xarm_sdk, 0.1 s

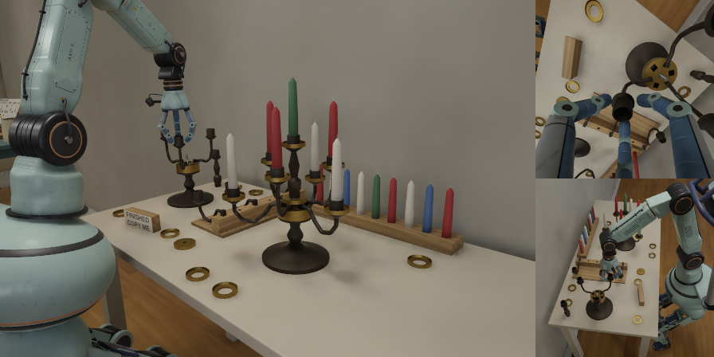R 398 27 961, 2 -1 -100, 97 -25 2, 41, tips 0 -30 146, 24 14 147, -24 14 146. Base. Camera -556 -895 1172, 82 51 -26, 52 -85 -3
arm.set_servo_cartesian([398.2, 27.5, 961.5, 179.1, 0.1, 75.6])
arm.set_gripper_position(247)
arm.move_thumb(0.0, -29.8, 146.2)
arm.move_index(24.4, 13.9, 146.5)
arm.move_middle(-24.5, 13.9, 146.3)
base.move(0.0, 0.0, 0.0)

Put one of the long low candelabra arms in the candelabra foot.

arm.set_servo_cartesian([398.2, 27.5, 967.5, 179.1, 0.1, 75.6])
arm.set_gripper_position(278)
arm.move_thumb(0.0, -31.4, 146.2)
arm.move_index(27.1, 15.7, 146.3)
arm.move_middle(-27.0, 15.6, 146.3)
base.move(-0.2, -0.1, 0.0)
